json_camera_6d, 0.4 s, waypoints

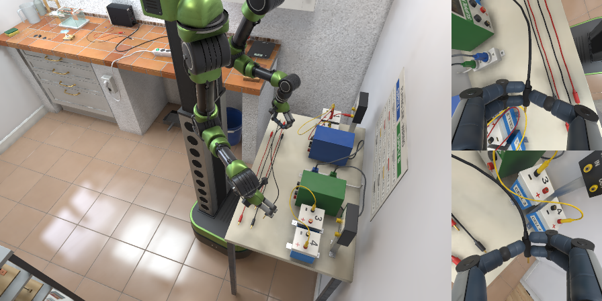R 170 240 1136, 62 64 45, 50 12 -86, 5, tips 0 -11 127, 12 12 130, -12 11 130. L 285 -110 1440, 20 90 39, -62 -19 76, 5, tips 0 11 126, 12 -11 130, -12 -11 130. Base. Camera 1180, -4 -65 -76
{"right": {"position": [0.170, 0.240, 1.136], "rotation": [0.605, -0.758, 0.243, 0.497, 0.121, -0.859], "gripper": 0.005, "thumb": [0.000, -0.011, 0.127], "index": [0.012, 0.012, 0.130], "middle": [-0.012, 0.011, 0.130]}, "left": {"position": [0.285, -0.110, 1.440], "rotation": [-0.756, 0.397, -0.520, -0.623, -0.195, 0.757], "gripper": 0.005, "thumb": [0.000, 0.011, 0.126], "index": [0.012, -0.011, 0.130], "middle": [-0.012, -0.011, 0.130]}, "base": [0.000, 0.000, 0.000]}

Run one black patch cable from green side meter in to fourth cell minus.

{"right": {"position": [0.213, 0.239, 1.055], "rotation": [0.566, -0.810, -0.154, 0.067, 0.231, -0.971], "gripper": 0.000, "thumb": [0.000, 0.003, 0.118], "index": [0.012, 0.000, 0.123], "middle": [-0.012, -0.001, 0.123]}, "left": {"position": [0.265, -0.052, 1.321], "rotation": [-0.945, 0.110, -0.309, -0.323, -0.150, 0.935], "gripper": 0.000, "thumb": [0.000, -0.002, 0.118], "index": [0.012, 0.001, 0.123], "middle": [-0.012, 0.001, 0.123]}, "base": [0.000, 0.000, 0.000]}
